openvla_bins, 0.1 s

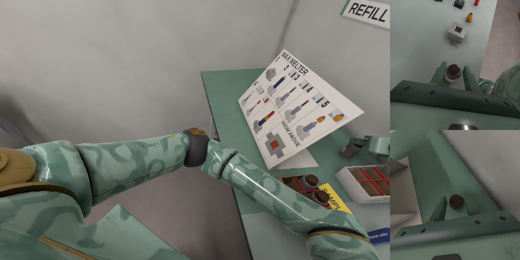R 587 43 550, 15 -7 99, 98 14 -14, 40. L 260 369 241, 23 97 2, -95 23 -21, 40. Base. Camera 1362, 0 -69 -73

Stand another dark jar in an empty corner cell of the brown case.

128 128 128 128 129 127 1 128 128 128 128 128 128 0 128 128 128
